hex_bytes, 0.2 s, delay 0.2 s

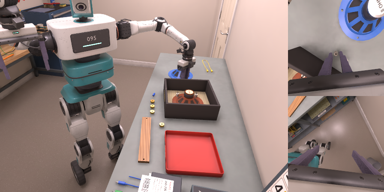R -440 356 700, 0 100 0, -82 0 -57, 128. L 285 678 1200, 0 100 0, 75 0 66, 26. Base. Camera 717, 1 55 83, 100 -2 0

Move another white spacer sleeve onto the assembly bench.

8008008008008008000006B37C060C7FA800CBBCB7800800800
